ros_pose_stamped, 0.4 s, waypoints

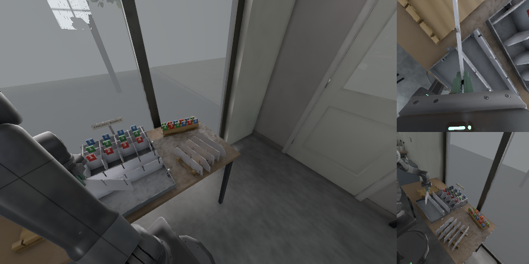R 470 31 173, 0 0 -100, 67 -74 0, 4. Base. Head -49 38. Camera -112 -64 702, 52 -59 -62, -75 -66 0
pose: {position: {x: 0.4704, y: 0.0315, z: 0.1727}, orientation: {x: -0.933, y: -0.360, z: -0.001, w: 0.000}}
gripper: {position: 0.0043}
base: {forward: 0.0000, left: 0.0000, turn_left: 0.000}
head: {pan: -0.849, tilt: 0.670}

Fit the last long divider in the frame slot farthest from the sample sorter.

pose: {position: {x: 0.3862, y: -0.0795, z: 0.1606}, orientation: {x: -0.816, y: -0.578, z: 0.004, w: -0.005}}
gripper: {position: 0.0004}
base: {forward: 0.0000, left: 0.0001, turn_left: 0.000}
